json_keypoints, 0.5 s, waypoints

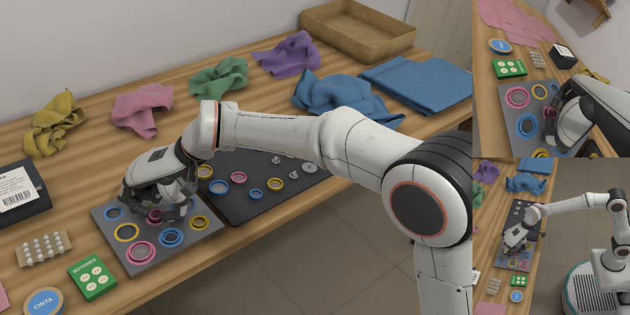R 693 4 797, 0 0 -100, 90 44 0, 14, tips 24 41 155, 25 89 157, 9 62 96, -14 59 86, -30 57 78. Camera 138 383 1529, 50 -57 -65, -74 -67 2
{"arm": {"points": [692.6, 3.6, 916.8, 677.5, -3.3, 796.8, 707.6, 11.6, 796.9], "thumb": [24.2, 40.9, 154.8], "index": [24.7, 89.2, 156.8], "middle": [9.2, 62.2, 95.9], "ring": [-13.8, 59.0, 85.6], "little": [-30.1, 56.7, 77.7]}}

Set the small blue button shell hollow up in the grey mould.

{"arm": {"points": [681.9, -16.5, 947.7, 664.2, -25.2, 827.7, 699.1, -6.8, 827.7], "thumb": [24.2, 38.4, 154.9], "index": [23.7, 94.5, 156.8], "middle": [9.2, 62.2, 102.2], "ring": [-13.8, 58.5, 88.1], "little": [-29.7, 55.2, 80.9]}}
